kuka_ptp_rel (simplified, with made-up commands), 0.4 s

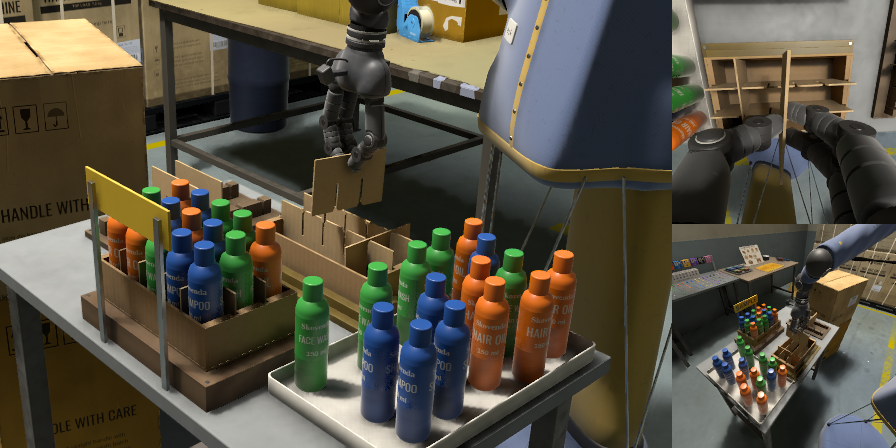R joints 128 -12 -108 99 -61 29 -92, 569 317 219, 7 -3 -100, 41 -91 6, 0, tips 0 -11 176, 15 9 178, -15 10 178. Torso joints 607. Base. Camera 917 1640 706, -22 -89 -40, -97 23 3

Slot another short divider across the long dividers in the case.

PTP_REL {A1 0.14, A2 -1.58, A3 0.09, A4 -0.59, A5 0.56, A6 0.06, A7 -2.80}
